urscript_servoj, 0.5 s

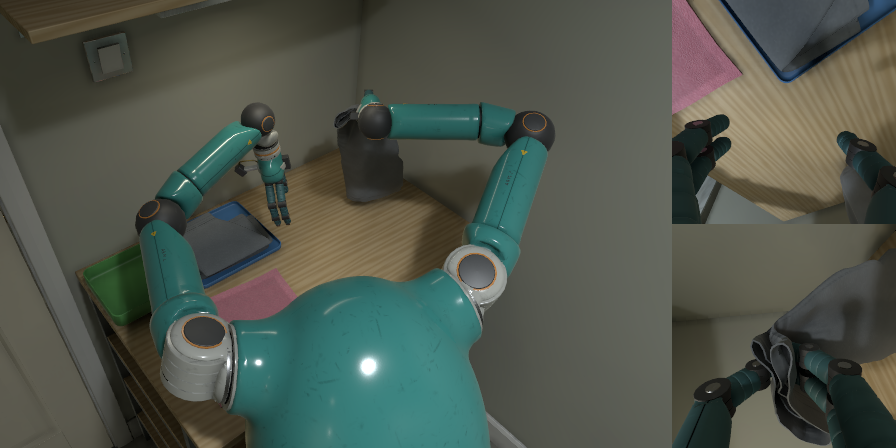R joints 136 78 -94 117 48 -82 -89, 637 -268 1115, 85 -31 -43, -41 12 -90, 0, tips 0 -10 146, 12 4 147, -12 4 147. L joints 109 31 -52 71 -91 101 45, 553 -30 950, -7 -19 -98, 95 -32 0, 100, tips 0 59 146, 12 -58 147, -12 -58 147. Torso joints 394. Base. Camera -436 239 1820, 68 -28 -67, -35 -94 4
servoj([2.3769, 1.3686, -1.6463, 2.0424, 0.8395, -1.4334, -1.5536]) # right
rq_move(255) # right
set_thumb([0.000, -0.010, 0.146]) # right
set_index([0.012, 0.004, 0.147]) # right
set_middle([-0.012, 0.004, 0.147]) # right
servoj([1.9063, 0.5393, -0.9145, 1.2395, -1.5888, 1.7546, 0.7775]) # left
rq_move(52) # left
set_thumb([0.000, 0.059, 0.146]) # left
set_index([0.012, -0.058, 0.147]) # left
set_middle([-0.012, -0.058, 0.147]) # left
set_torso([0.394])
set_base([0.000, 0.000, 0.0000])

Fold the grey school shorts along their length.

servoj([2.3781, 1.3751, -1.6704, 2.1377, 0.8507, -1.4747, -1.4761]) # right
rq_move(254) # right
set_thumb([0.000, 0.016, 0.131]) # right
set_index([0.012, -0.016, 0.136]) # right
set_middle([-0.012, -0.016, 0.136]) # right
servoj([1.9025, 0.5389, -0.9156, 1.2393, -1.5896, 1.7524, 0.7762]) # left
set_index([0.012, -0.059, 0.146]) # left
set_middle([-0.012, -0.059, 0.147]) # left
set_torso([0.395])
